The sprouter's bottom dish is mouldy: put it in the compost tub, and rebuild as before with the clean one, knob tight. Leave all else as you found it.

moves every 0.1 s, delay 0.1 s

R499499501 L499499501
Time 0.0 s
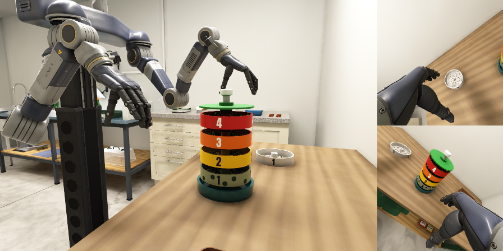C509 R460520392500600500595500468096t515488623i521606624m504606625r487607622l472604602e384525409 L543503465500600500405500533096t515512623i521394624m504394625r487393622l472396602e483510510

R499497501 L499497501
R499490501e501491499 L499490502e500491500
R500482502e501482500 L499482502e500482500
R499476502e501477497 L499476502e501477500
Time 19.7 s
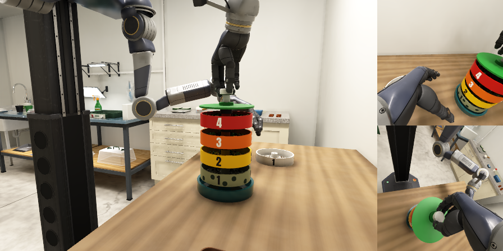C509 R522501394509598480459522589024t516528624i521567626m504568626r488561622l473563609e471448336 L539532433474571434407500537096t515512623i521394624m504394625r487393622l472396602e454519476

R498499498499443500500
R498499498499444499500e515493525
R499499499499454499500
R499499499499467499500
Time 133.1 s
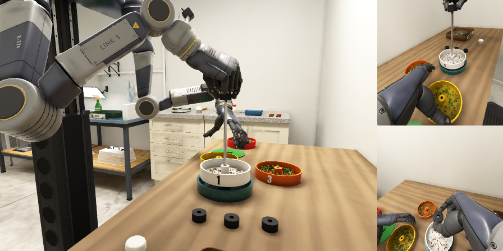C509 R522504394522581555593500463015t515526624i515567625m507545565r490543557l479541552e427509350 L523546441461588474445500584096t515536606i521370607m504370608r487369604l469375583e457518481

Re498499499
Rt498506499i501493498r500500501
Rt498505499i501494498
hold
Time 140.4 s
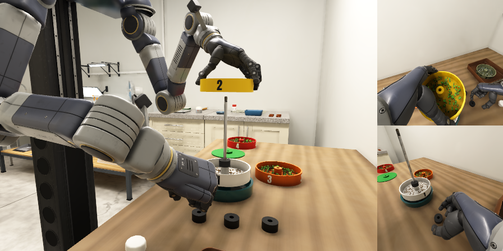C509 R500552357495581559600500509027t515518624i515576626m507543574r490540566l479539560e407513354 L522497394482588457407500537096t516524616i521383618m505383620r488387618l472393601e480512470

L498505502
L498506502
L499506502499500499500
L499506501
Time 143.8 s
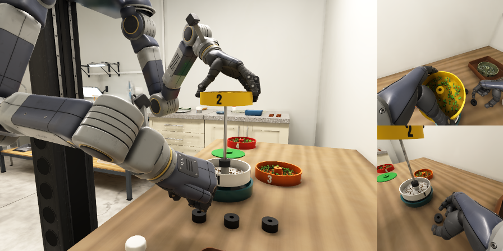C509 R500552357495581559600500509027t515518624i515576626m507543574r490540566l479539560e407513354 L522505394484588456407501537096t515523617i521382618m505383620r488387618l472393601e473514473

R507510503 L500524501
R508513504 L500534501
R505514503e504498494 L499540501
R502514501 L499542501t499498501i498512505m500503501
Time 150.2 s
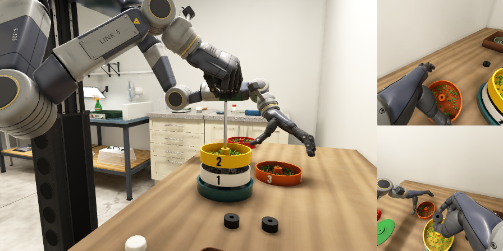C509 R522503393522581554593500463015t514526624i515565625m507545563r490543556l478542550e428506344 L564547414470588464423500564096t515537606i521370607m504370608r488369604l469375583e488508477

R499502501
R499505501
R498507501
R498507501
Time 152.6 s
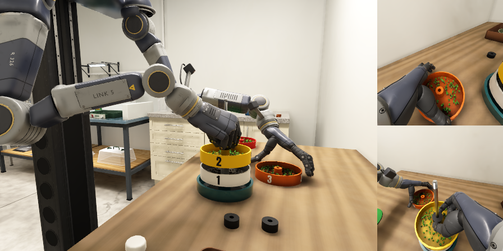C509 R522535393522581555593500463014t515526624i515565625m507545563r490543556l478542550e411516363 L564561414470588464423500564096t515537606i521370607m504370609r488369605l469375583e488508476

Rt500498500i500502500 L499501500m500512510r500512510l502509509
Rt500498500i500503500 Lt500491506i500512508m500512508r500512509l501509508
Rt500497500i500504500 Lt500502499i500501501m500507505r500510506
Rt500494500i500508500m500499503r500499502l500499501 Lt499501498i499502501m500500499r500503502
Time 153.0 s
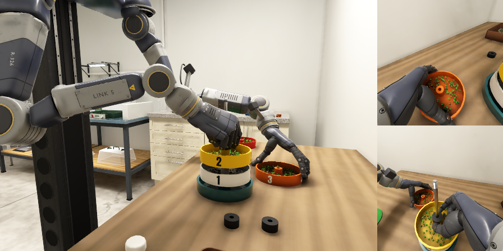C509 R522535393522581554593500463018t515523624i515567625m507545563r490543556l478542550e411516363 L564561414470588464423500564096t516528615i522381617m504382620r488384617l472387595e488508476

R497496497t500495500m500499506r500496504l500499503 Lt499497500i499502500m500499497
R496492493i500505500r500499505l501498506 Lt499491504i500505502r500497498
R494487488i500502500m499500506r500499503l500500504e499497490 Lt499494503i500502501m500501500r500500499
R491483481500498500500i500501500m499500506r500500506l500499503 Lt499498501i500503501r500502501l500501501
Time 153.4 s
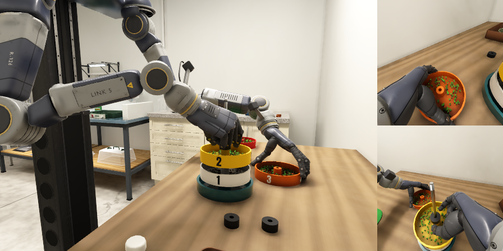C509 R521533391522581555593500463026t515518624i515575625m507544568r490541560l478540555e411516362 L564561414470588464423500564096t516527615i521382616m504382617r488385617l472389597e488508476

R487486472500494500500l500500502 Lt499497501i500508504m500506503r500501501l500504503
R486489465500491500500m500500503r500499505 L499499500t500496502i499510505m500507503
R485494460500488500500r500500502l501500502 L499498500t500494503m500506503r500502501
R487501459500487500500 L499497500i499510504r500503501
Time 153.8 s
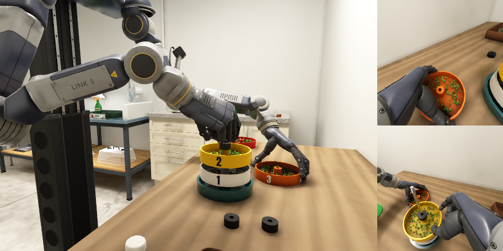C509 R516527378516581556596500473027t515518624i515575625m506543574r490540565l478540557e408513354 L564561414470588464423500564096t516524616i522382617m504383619r488385618l472392600e488508476

R493513462501488500500l500500502 L499493500t498495502i499511505m500506502r500504501
R498526468501490500500 L499486501
R502533473500491500500l500500501e508492485 L499476501
R505535478499492500500e512492486 L499466501500499500500
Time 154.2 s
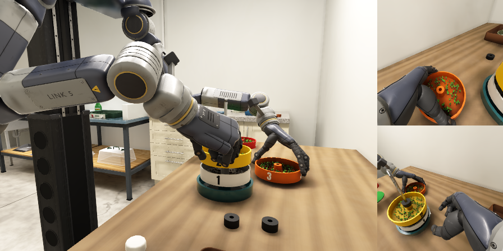C509 R514536362506581559599500489027t515518624i515575625m506543574r490540566l478540559e408508344 L564557414470588464423500564096t516523617i521382617m504383620r487387618l472393600e488509476

R506533481499494499500e515494490 L498456500500498500500
R505529484500495499500e515495493 L497451500500496500500t497496501m501506502r501502501
R502520489500496500500 L495449500500495500500
R501511493 L494449499500495500500
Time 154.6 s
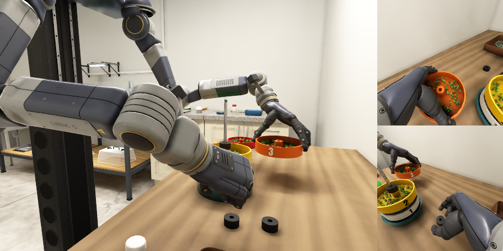C509 R516549354500581559600500499027t515518624i515575625m506543574r490540566l478540559e413505339 L563538414472588463420500560096t516523617i521382617m504383620r487386618l472393600e487509477

R500505498 L495448499500495500500
R499501500 L495448499500494501500t497497500i499512504r500504501
L494449498499494501500
L491451497499495500500
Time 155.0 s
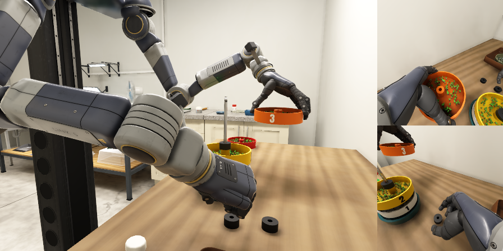C509 R516552352500581559600500500027t515518624i515575625m506543574r490540566l478540559e415505339 L561515413475588460415500553096t516523617i521382617m504383620r487386618l472393600e489507476

L484454494500495500500
L475460490500494500500
L467471486500495500500
L461481483500496500500t496498500m502506501r501503501
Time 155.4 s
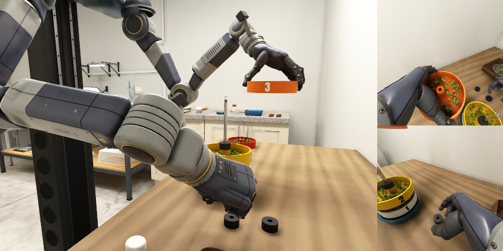C509 R516552352500581559600500500027t515518624i515575625m506543574r490540566l478540559e415505339 L553496409479588458411500545096t516522617i521382617m504383620r487386618l472393600e493505474

L459491481500496500500e490506495
L458498481500497500500
L458501482500498501500
L460501482500498501500
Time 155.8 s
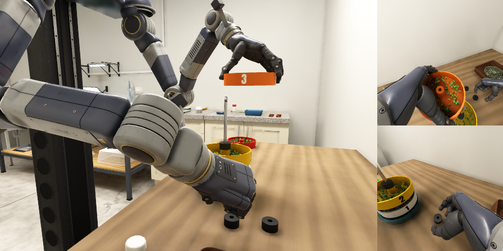C509 R516552352500581559600500500027t515518624i515575625m506543574r490540566l478540559e415505339 L535493400482588457408500540096t515523616i522382617m505383620r488386618l472393600e488508471

L467502485500498500500t498498501
L476504490
L486507495
L494508499
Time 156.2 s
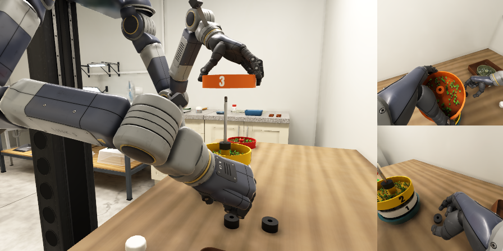C509 R516552352500581559600500500027t515518624i515575625m506543574r490540566l478540559e415505339 L522495394483589457407500537096t515523617i522383617m505383620r488386618l472393600e483510469

L498505501t499498500i498512505m501505501r500504502
hold
hold
hold
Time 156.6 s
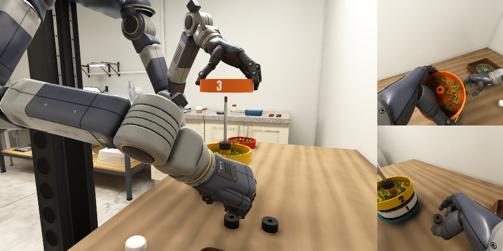C509 R516552352500581559600500500027t515518624i515575625m506543574r490540566l478540559e415505339 L522497394482588457407500538096t516523616i521382617m504383620r488387618l472393600e480512470

Li498513505r501505502
R499499501500499500500
R499500502 L500499502
hold
hold
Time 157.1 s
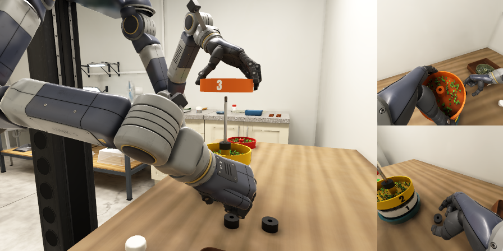C509 R516552352500581559600500501027t515518624i515575625m506543574r490540566l478540559e415504339 L522497394482588457407500538096t516523616i521383617m504384620r488387619l472393600e480512470

hold
L499502502499499499500
L498505503
L498506502499500499500
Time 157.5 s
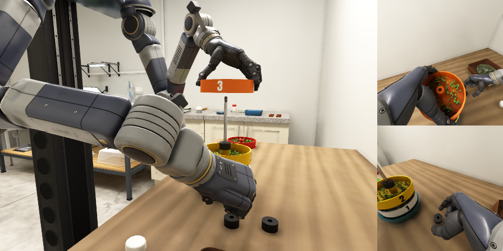C509 R516552352499581559600500501027t515518624i515575625m506543574r490540566l478540559e415505339 L522498394483588456407501537096t516523616i521383617m504384620r488387619l472393600e480512470

L499506502
L499507502
L500506501
hold
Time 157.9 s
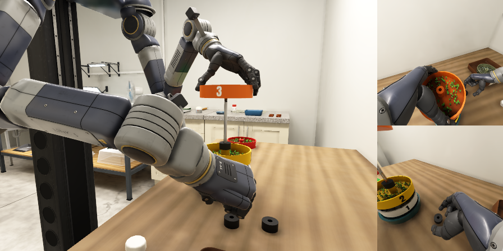C509 R516552352499581559600500501027t515518624i515575625m506543574r490540566l478540559e415505339 L522501394484588456407502537096t516523616i521383617m504384620r488387619l472393600e476514472

hold
Lt496498501i499513505m501504501r501505502
hold
hold
L499502501
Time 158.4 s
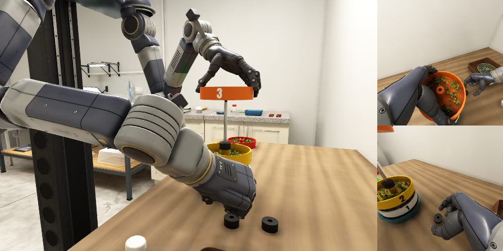C509 R516552352499581559600500501027t515518624i515575625m506543574r490540566l478540559e415505339 L522501394484588456407502537096t515523617i521383618m504384620r488387619l472393600e476514472

L499505501
L499506502
L499506502
L499504501
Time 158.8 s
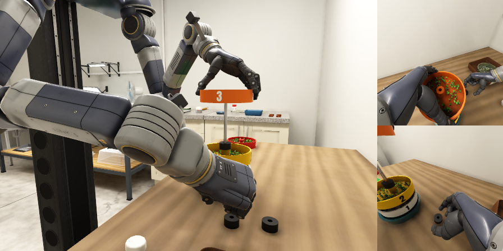C509 R516552352499581559600500501027t515518624i515575625m506543574r490540566l478540559e415505339 L522503394484588456407502537096t515523617i521383618m504384620r488387619l472393600e474514473

hold
hold
R502502502 L499504501t499498500i499512505r500506502
R505506503 L499511501
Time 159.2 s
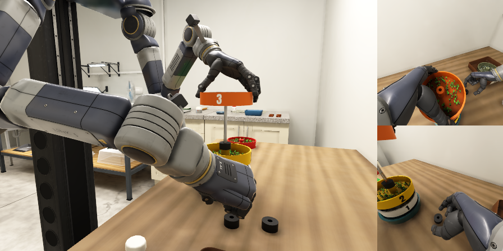C509 R516552352499581559600500501027t515518624i515575625m506543574r490540566l478540559e415505339 L522504394484588456407502537096t515523617i521383618m504384620r488387619l472393600e473515473

R507510504 L500522501
R507512504 L500532501
R504514503 L499537501
R502514501 L499537501
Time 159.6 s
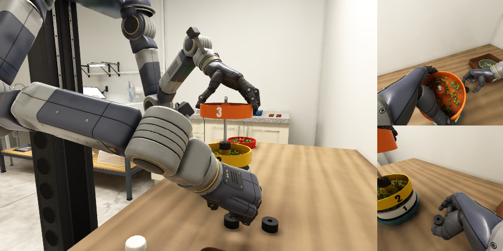C509 R519556354499581559600500501027t515518624i515575625m506543574r490540566l478540559e419505339 L522514394484588456407501537096t517524616i521383618m504384620r488388619l472393600e466517476

R500512501 L499529501
R499509502 L499519501
R499505501 L499512501
L499508501
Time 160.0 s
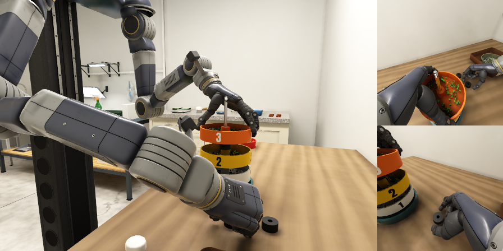C509 R520562354499581559600500501027t515518624i515575625m506543574r490540566l478540559e421505341 L522527394484588456407502537096t516524616i521383618m504384620r488387619l472393600e458518479

L500504501
hold
Lt496497501i499513505
hold
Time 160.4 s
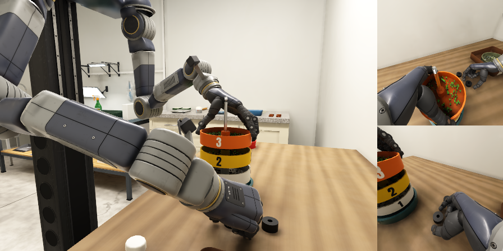C509 R520562354500581559600500501027t515518624i515575625m506543574r490540566l478540559e421505341 L522529394484588455407502537096t517524617i521383618m505384620r488388619l472393600e457518479

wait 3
R500499500
hold
R500499501
hold
hold
R499501501t500505500i500496500 Lt497499501i500506503m500502501r501503501
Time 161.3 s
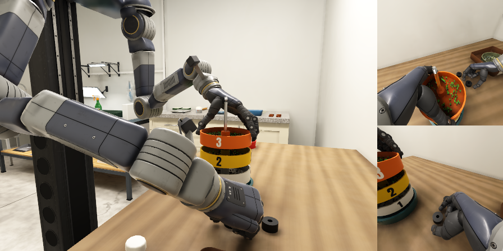C509 R520562354499581559600500501027t515518624i515575625m506543574r490540566l478540559e421505340 L522529394484588455407502537096t516523617i521383618m505384620r488388619l472393600e457518479

R499502501 Lt500499500i500500501m500500501r500500501
Ri500496500 Lt498501499i500499499m500498499r500498499l500498499
Rt500504500i500496500 Lt501502498i500498498m500497497r500497498l500497498
Ri500496500 Lt500504497i500497497m500496496r500497497l500496497
